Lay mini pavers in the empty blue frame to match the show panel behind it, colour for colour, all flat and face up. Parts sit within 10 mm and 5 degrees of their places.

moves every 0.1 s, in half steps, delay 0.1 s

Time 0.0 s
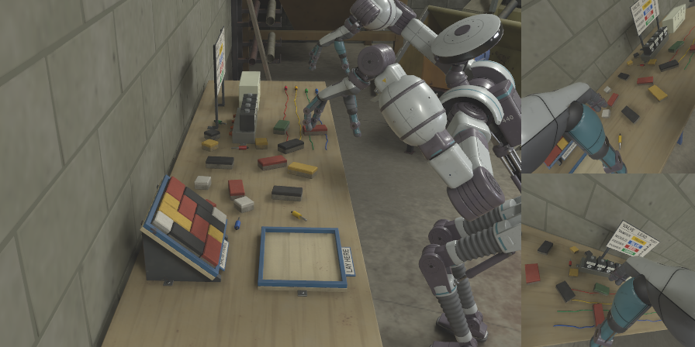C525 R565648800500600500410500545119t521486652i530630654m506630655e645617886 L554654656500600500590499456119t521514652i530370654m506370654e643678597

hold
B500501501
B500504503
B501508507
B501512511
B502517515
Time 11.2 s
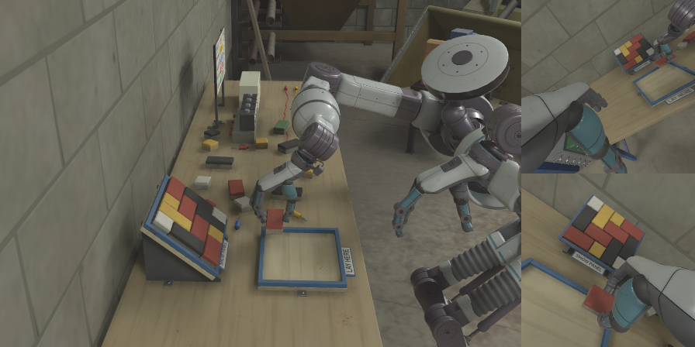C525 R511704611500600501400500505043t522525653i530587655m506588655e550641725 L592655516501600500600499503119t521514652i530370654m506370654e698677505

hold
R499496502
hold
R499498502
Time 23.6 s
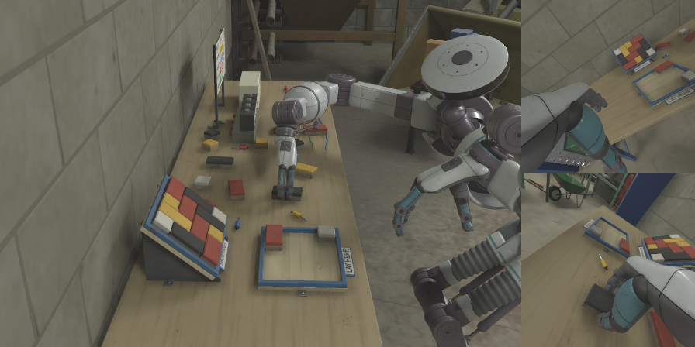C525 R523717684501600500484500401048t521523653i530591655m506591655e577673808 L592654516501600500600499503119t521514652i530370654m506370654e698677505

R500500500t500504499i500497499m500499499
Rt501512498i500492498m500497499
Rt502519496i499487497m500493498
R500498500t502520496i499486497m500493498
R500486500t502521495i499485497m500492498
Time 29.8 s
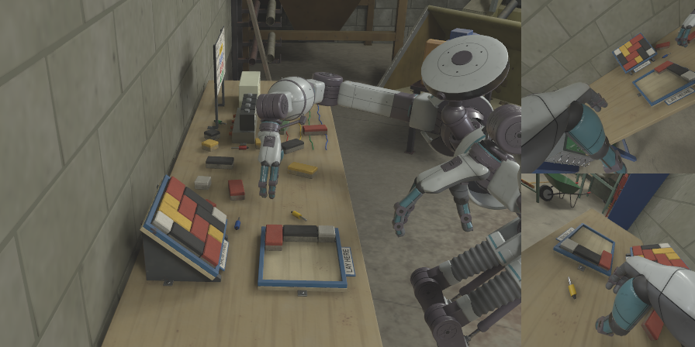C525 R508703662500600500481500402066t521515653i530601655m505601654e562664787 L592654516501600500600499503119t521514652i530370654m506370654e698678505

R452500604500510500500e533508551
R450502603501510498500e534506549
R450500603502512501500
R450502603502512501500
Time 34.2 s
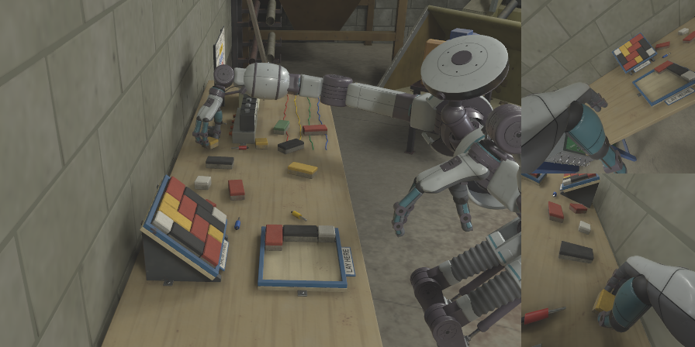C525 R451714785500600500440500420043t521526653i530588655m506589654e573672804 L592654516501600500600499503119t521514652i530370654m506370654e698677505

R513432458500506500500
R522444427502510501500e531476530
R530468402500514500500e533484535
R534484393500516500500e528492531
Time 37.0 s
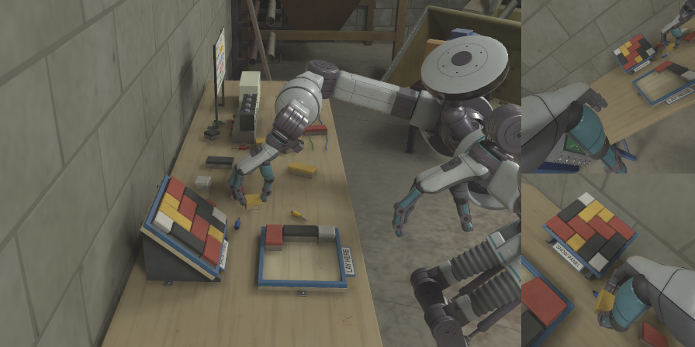C525 R496702635500600500402500482043t521526653i530588655m506589654e552646755 L592654516501600500600499503119t521514652i530370654m506370654e698678505

R537496387500516500500e487488382
R537502387502516501500e492494380
R533500390499516502500e498492380
R533506395499514502500e503498384
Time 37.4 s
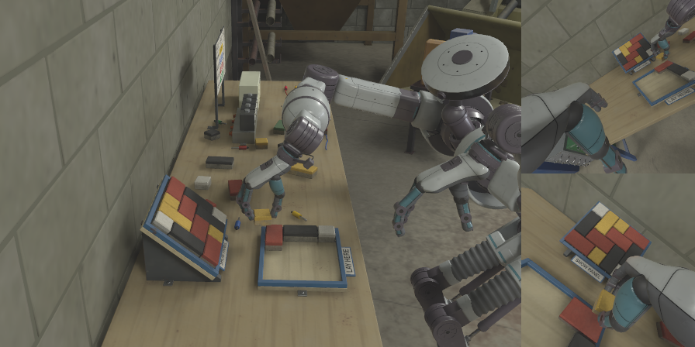C525 R503702612500600501400500493043t521526653i530588655m506589654e549644731 L592654516501600500600499503119t521514652i530370654m506370654e699677505

R531506407499512502500e507502396
R524508421500510500500e509506412
R518508442500508500500
R512510462499506502500e503516456
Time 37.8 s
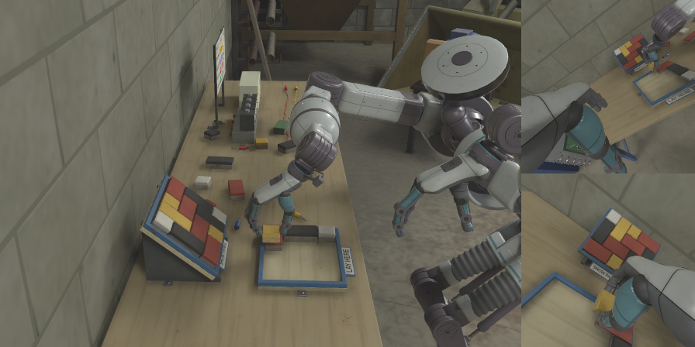C525 R508704594500600501400500501043t521526653i530588655m506589654e550644710 L592654516501600500600499503119t521514652i530370654m506370654e698678505

R506506481e499518478
hold
hold
R502496501
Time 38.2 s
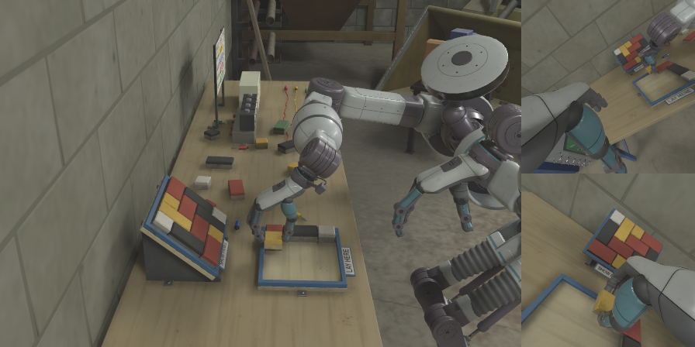C525 R509705590500600500400500504043t521526653i530588655m506589654e551647704 L592654516501600500600499503119t521514652i530370654m506370654e698678505

hold
hold
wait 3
R502502501
R504508502501502498500
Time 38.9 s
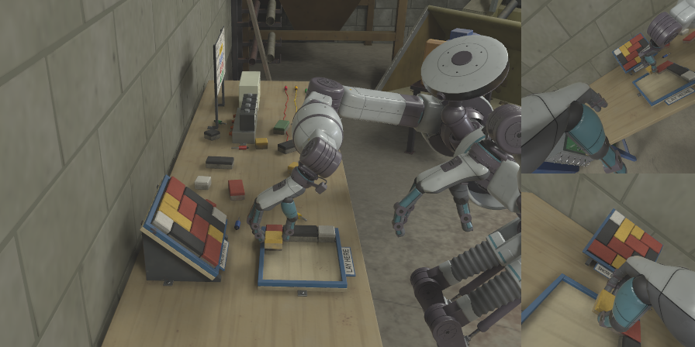C525 R510705590499600500400499503043t521526653i530588655m506589654e550647704 L592654516501600500600499503119t521514652i530370654m506370654e698678505

R502514501
R500518500500500500500
R500524500
R502528501t503522495e494530504
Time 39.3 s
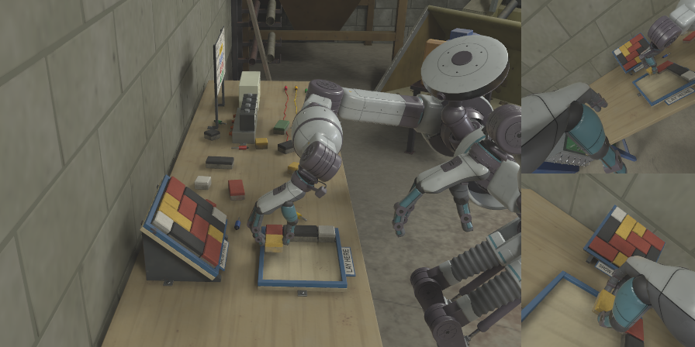C525 R510709590500600500400500504043t521526653i530588655m506589654e550650704 L592654516501600500600499503119t521514652i530370654m506370654e698678505

R502528501e493540501
R500526500e494540500
R500514500e496526498
Re499508497
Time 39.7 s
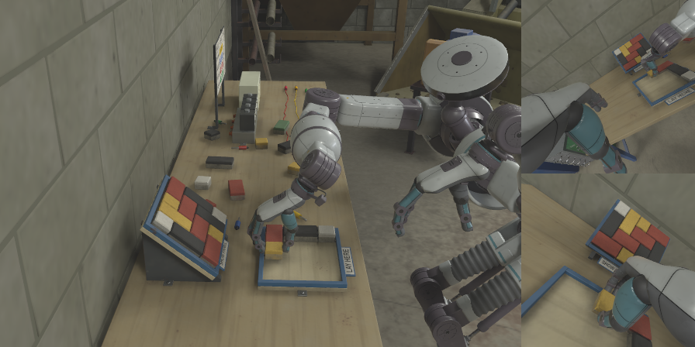C525 R510714590500600500400500504042t522526653i530588655m506589654e549656704 L592654516501600500600499503119t521514652i530370654m506370654e698678505

hold
hold
Rt501517497i499488498m500494499
Rt500506499i500496499m500498499
R500496500t500499500i500501500m500501500
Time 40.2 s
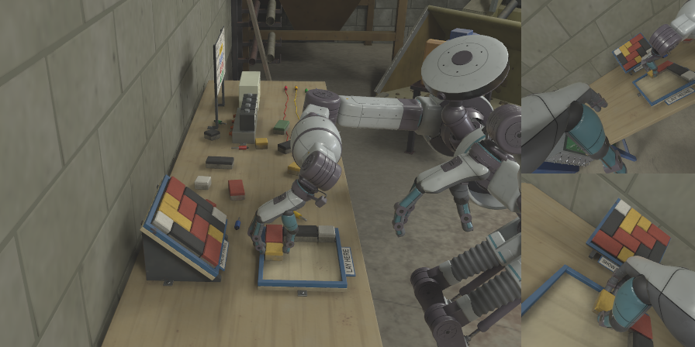C525 R510714590500600500400500504043t522526653i530588655m506589654e549657704 L592654516501600500600499503119t521514652i530370654m506370654e698677505

R500494500
R500486500i500501500m500501500
R499476502t500499500i500501500m500501500
R496460509t500497500i500503500m500503500
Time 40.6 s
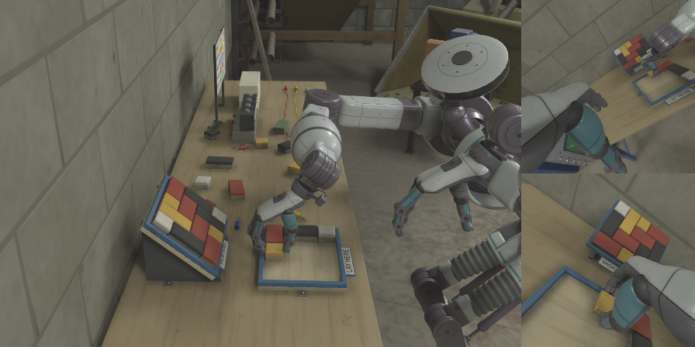C525 R510713590500600500400500504046t522524654i530590655m506590654e549656704 L592654516501600500600499503119t521514652i530370654m506370654e698677505

R491452522t500494500i500507500m500507500
R478460552500502500500t499492500i500509500m500509500e496476546
R467478579i500508500m500508500e492486570
R459490598500504500500e491494588
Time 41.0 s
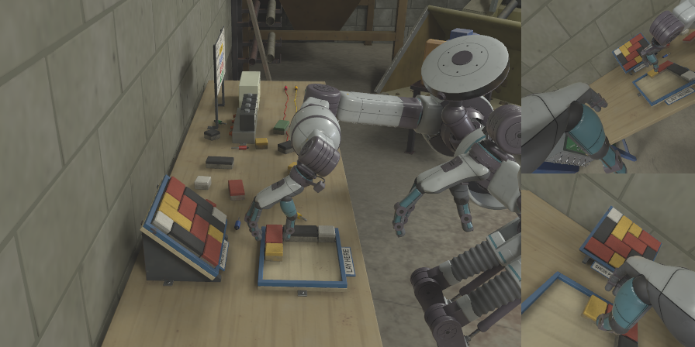C525 R508705595500600500400500504058t522519654i530596655m506597655e549652709 L592654516501600500600499503119t521514652i530370654m506370654e698678505

R458496604e494498593
R458500606501502498500e496506596
R455498602501502498500e501502591
R454500600501504498500e505502587
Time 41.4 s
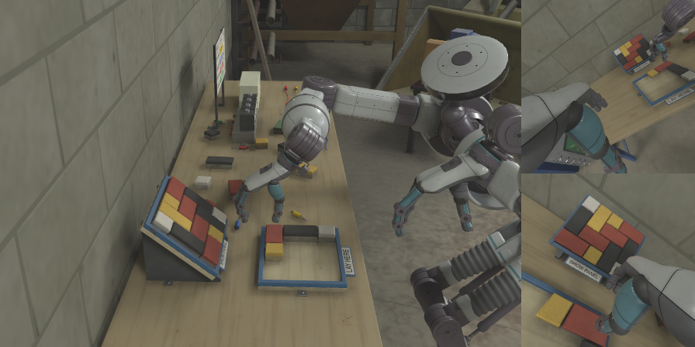C525 R500704616500600500400499506066t521515654i530601655m506601655e547652728 L592654516501600500600499503119t521514652i530370654m506370654e698678505

R453502602e506506583
R449498600500502500500e510506584
R449500600500504500500e511506576
R446498599e515502573
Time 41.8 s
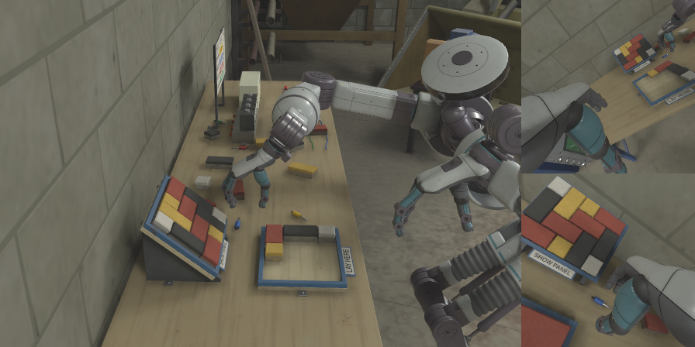C525 R489704639500600500400500508066t521515654i530601655m506601655e549653750 L592654516501600500600499503119t521514652i530370654m506370654e698678505

R446500597
R444500596500502500500
R443500595500504500500
R440500596e515506552
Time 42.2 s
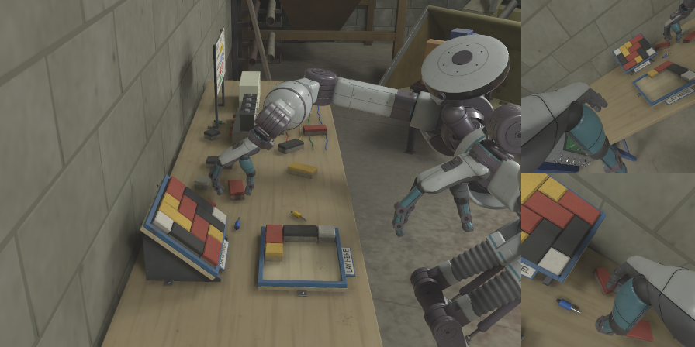C525 R479703657500600500400500510066t521515654i530601655m506601655e552655760 L592654516501600500600499503119t521514652i530370654m506370654e699677505

R440500596500504500500e518502551
R441500594e517500546
R442500593499504502500
R442506593
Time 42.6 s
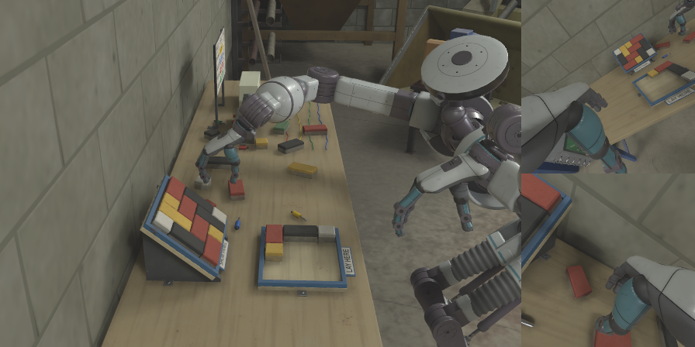C525 R466703677500600500401500512066t521515654i530601655m506601655e555656771 L592654516501600500600499503119t521514652i530370654m506370654e698677505

R444510587
R452514578502502501500e511508526
R462516564
R472516545
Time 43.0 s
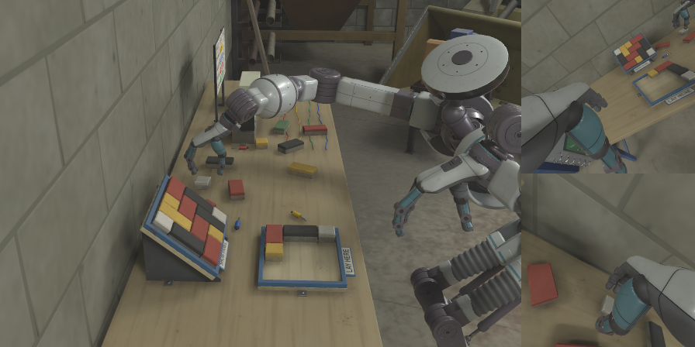C525 R455705695500600500401500514066t521515654i530601655m506601655e558658778 L592654516501600500600499503119t521514652i530370654m506370654e699677505

R481514529499502502500
R489510515
hold
R500500500
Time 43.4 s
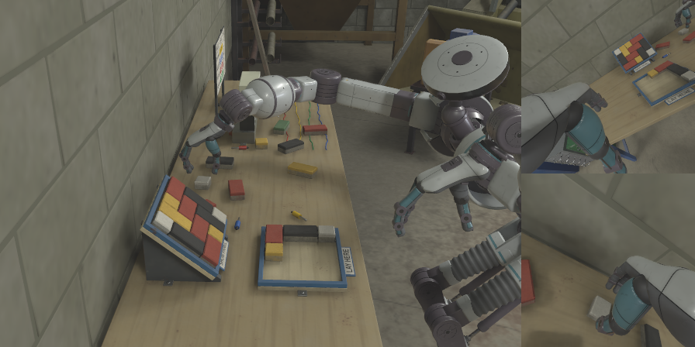C525 R451708702500600500401500515066t521515654i530601655m506601655e559660780 L592654516501600500600499503119t521514652i530370654m506370654e698677505

hold
R500502500t500504500i500498500m500498500
R500518500t500507500i500495500m500495500
R500536500m500495500
